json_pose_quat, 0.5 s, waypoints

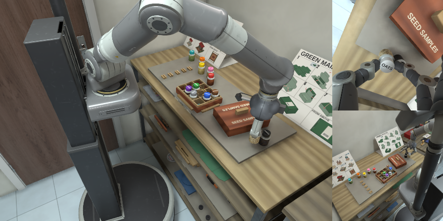R 575 -273 979, 8 7 -99, 73 68 11, 26, tips 0 -27 175, 30 115 165, 0 22 177, -30 115 164. Base. Camera 81 -791 1633, 19 73 -65, 96 -27 -3
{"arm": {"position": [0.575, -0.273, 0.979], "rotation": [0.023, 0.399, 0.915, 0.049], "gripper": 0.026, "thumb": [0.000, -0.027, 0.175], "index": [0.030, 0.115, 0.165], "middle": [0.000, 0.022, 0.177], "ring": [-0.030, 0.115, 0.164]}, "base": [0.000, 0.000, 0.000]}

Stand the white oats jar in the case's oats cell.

{"arm": {"position": [0.556, -0.184, 1.025], "rotation": [0.028, 0.511, 0.858, 0.046], "gripper": 0.011, "thumb": [0.000, -0.015, 0.172], "index": [0.030, 0.102, 0.174], "middle": [0.000, 0.006, 0.172], "ring": [-0.030, 0.100, 0.175]}}
